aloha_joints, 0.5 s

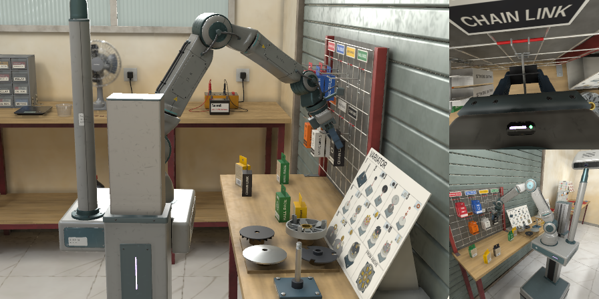R joints 70 24 3 99 -22 29 35, 258 -580 242, 4 -51 -86, -100 -7 0, 53. Torso joints 536. Base. Camera -1588 -234 674, 97 1 -24, 1 -100 1
[1.227, 0.426, 0.054, 1.734, -0.385, 0.499, 0.608, 0.48, 0.536, 0.000, 0.000, 0.000]

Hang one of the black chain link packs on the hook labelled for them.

[1.231, 0.437, 0.054, 1.720, -0.382, 0.499, 0.600, 0.46, 0.536, 0.000, 0.000, 0.000]
